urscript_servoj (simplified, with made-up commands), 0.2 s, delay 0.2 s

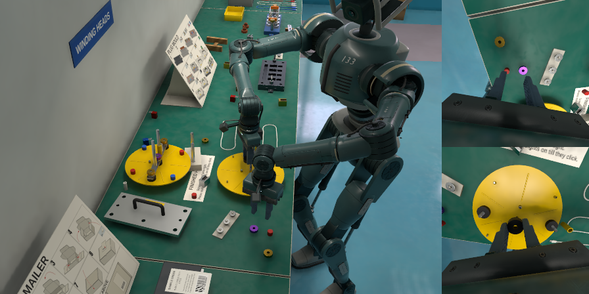R joints 85 9 -97 84 -94 82 -98, 448 26 117, -1 0 -100, -10 -100 0, 29. L joints 99 45 -117 85 -82 70 -106, 520 284 117, 0 0 -100, 61 -79 0, 36. Torso joints 423. Base. Camera 1008 1189 1135, -29 -74 -60, -93 37 0
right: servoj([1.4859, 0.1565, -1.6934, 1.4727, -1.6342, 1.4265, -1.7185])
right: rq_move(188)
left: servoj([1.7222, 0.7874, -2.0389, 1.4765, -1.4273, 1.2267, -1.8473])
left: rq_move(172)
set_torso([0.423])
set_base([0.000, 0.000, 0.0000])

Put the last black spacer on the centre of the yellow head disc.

right: servoj([1.4730, 0.1650, -1.7066, 1.5179, -1.6523, 1.4132, -1.6786])
right: rq_move(254)
left: servoj([1.7226, 0.7872, -2.0390, 1.4768, -1.4278, 1.2267, -1.8484])
set_base([0.000, 0.000, -0.0001])
